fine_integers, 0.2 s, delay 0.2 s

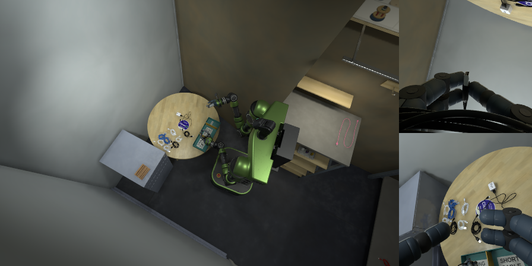R 494 -298 416, 79 21 -57, -16 -84 -53, 30, tips 0 -24 129, 12 23 131, -12 23 131. L 466 -133 176, 79 -61 7, 61 75 -26, 1, tips 0 11 144, 12 -8 146, -12 -8 146. Base. Camera 245 548 1984, 13 -34 -93, -93 -38 1
49387,-29777,41559,-24036,5331,-11361,2993,0,-2412,12949,1152,2269,13068,-1152,2314,13083,46607,-13323,17625,3051,15142,-7424,134,0,1067,14442,1152,-750,14621,-1151,-804,14633,0,0,0

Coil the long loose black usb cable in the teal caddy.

49396,-29770,41531,-24040,5335,-11351,3010,0,-2366,13003,1152,2255,13058,-1152,2242,13030,46617,-13237,16265,3477,16809,-6945,0,0,-350,13784,1152,303,14109,-1152,442,14065,5,2,-2
